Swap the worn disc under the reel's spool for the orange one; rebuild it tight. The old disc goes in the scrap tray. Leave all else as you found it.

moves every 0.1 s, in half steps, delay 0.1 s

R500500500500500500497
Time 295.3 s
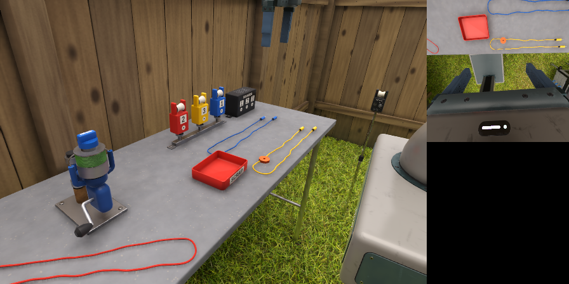C526 R541517424500600499554500584110e581422355

R484502492
R461504477500500500494
R431508459
R408512446503502500494
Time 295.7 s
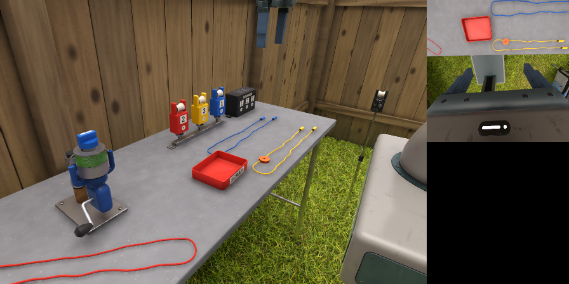C526 R534518419500600499554500584101e579423354

R394514436
R389514433500502500494
R386516432498502501500
R384516433498502501494
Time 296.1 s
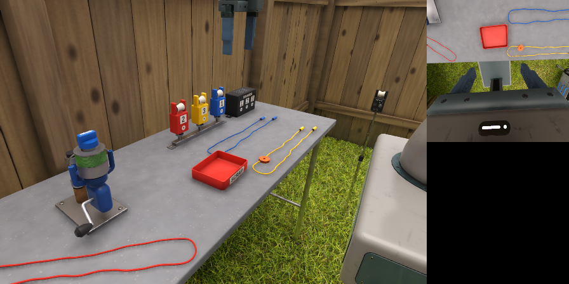C526 R515521407501600500555499583089e573424353

R385516431500504500500
R385516431500504500493
R387516429
R388514431500502503494
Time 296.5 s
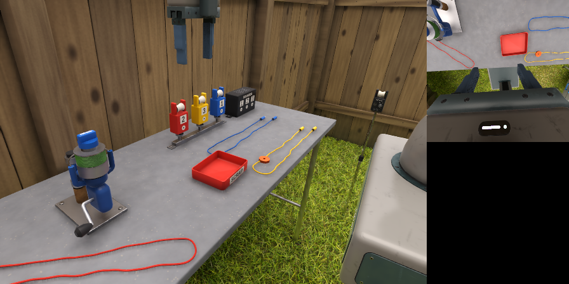C526 R491524393501600500557499582076e561428353

R386514432
R386516432500502500494
R386516432500504500500
R386516432501504502494
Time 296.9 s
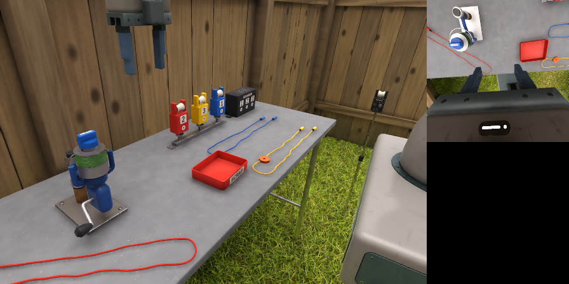C526 R467527379501600500559499581064e546436351

R387516429
R387518429498502501495
R397532437498502501500
R413554449501502502497
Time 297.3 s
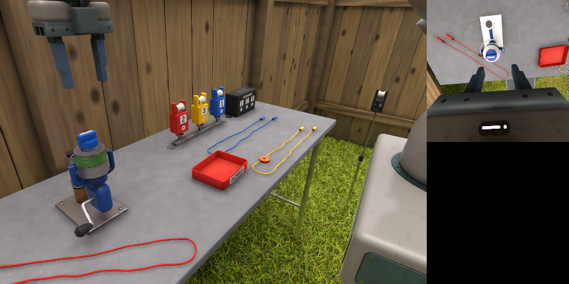C526 R444530364501600500561500580053e529449347

R442564465501500502500
R471562484
R490542497
hold
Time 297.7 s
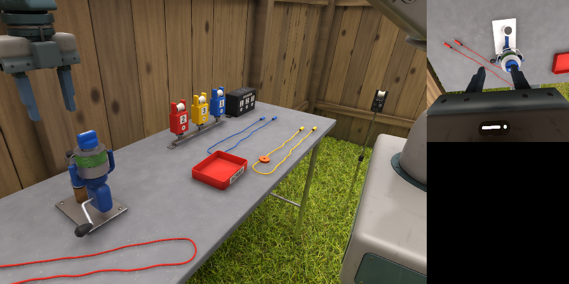C526 R433543358501600500561499579050e518464345

R500502500
hold
hold
R505514504
R510538507500496500500
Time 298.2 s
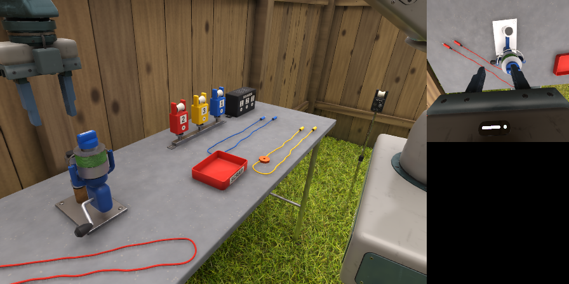C526 R433544358500600500561500579050e517464345

R510550507
R506546505
R503530500
hold
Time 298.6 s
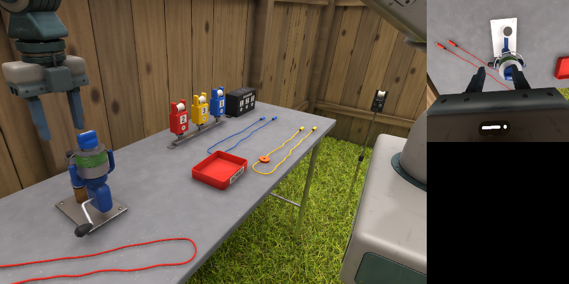C526 R435552359500600500560500580050e516465346

hold
hold
R500498497
R496498481
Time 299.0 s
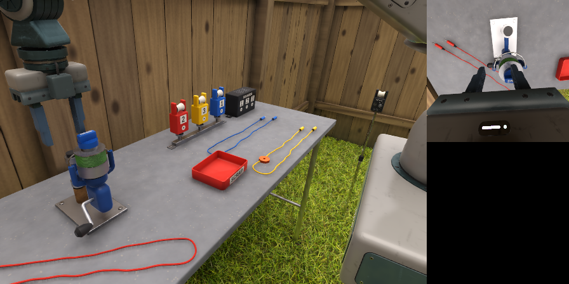C526 R435554359500600500560500580050e516466346

R497498462
R514498455
R537498463
R553498478
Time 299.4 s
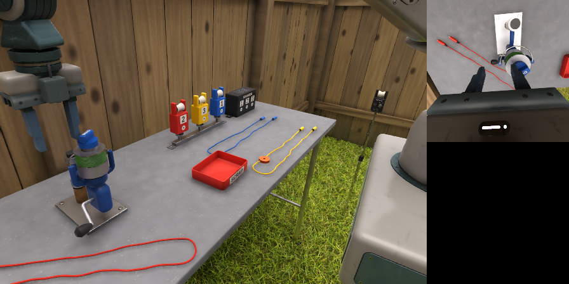C526 R437554352500600500559500580050e518462342

R554498503
R537500530
R516500545
R487500549
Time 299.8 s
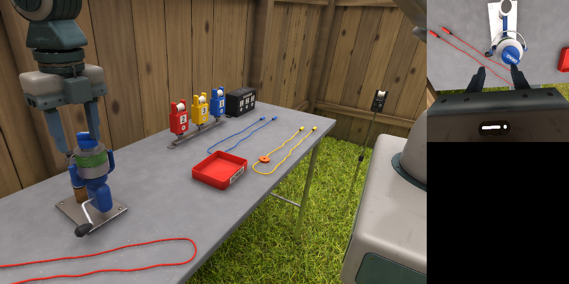C526 R445554354500600500559500581050e523456342

R465500543
R452500525500498500500
R450500502
R461500477
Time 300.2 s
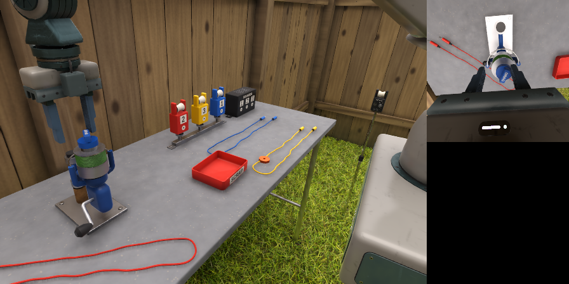C526 R438554361500600500559500581050e519462347

R479500458
R506500451
R530498453
R548498470
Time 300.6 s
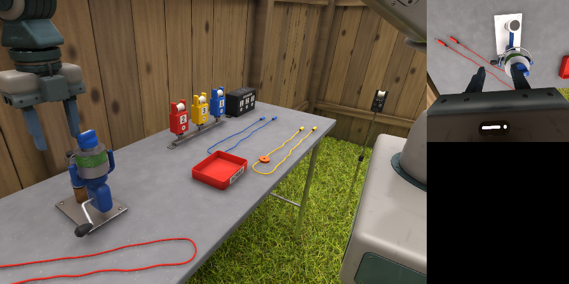C526 R435554354500600500559500581050e516465343

R555498490
R544498520
R525498541
R498500551
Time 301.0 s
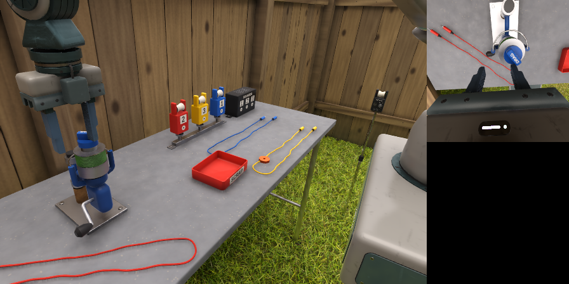C526 R445553353500600500559500581050e522456342

R475500548
R456500532
R447500512
R455500486
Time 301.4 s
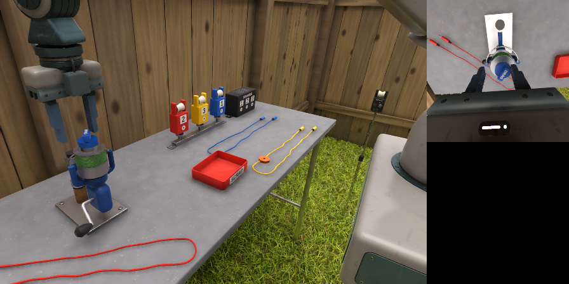C526 R439553361500600500559500581050e520460346

R470500465
R496500454
R521500450
R543498464
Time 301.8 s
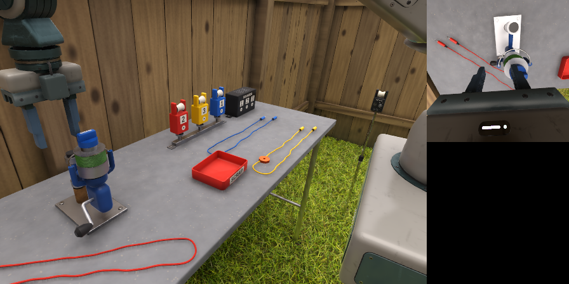C526 R435554354500600500559500581050e516466344

R553498481
R549498509
R535498531
R510500547
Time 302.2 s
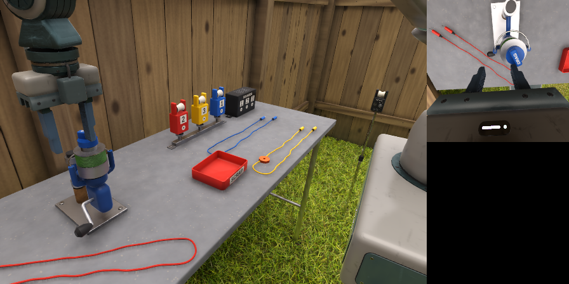C526 R444553352500600500558500581050e522457342

R485500551
R461500541
R448500523
R452500495
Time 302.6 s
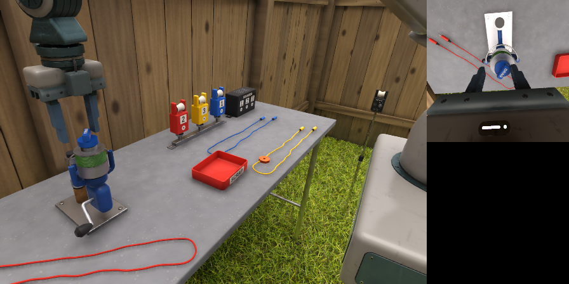C526 R439553361500600500559500581050e519462347

R463500473
R485500456
R509500449
R535498457
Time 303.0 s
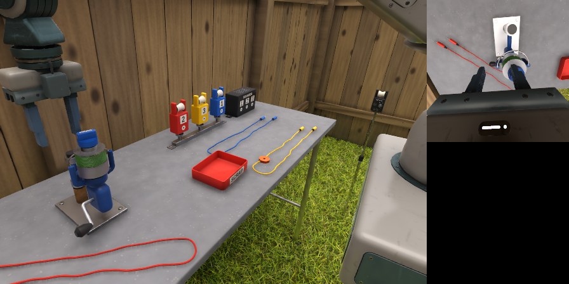C526 R434553356500600500559500581050e516466345

R550498473
R552498499
R541498522
R521500542
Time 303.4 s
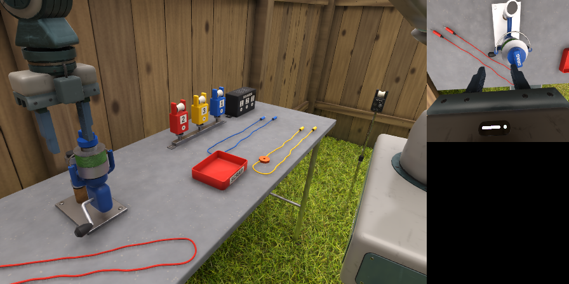C526 R443553351500600500559500581050e521457341

R497498550
R472500543
R457500529
R468502514
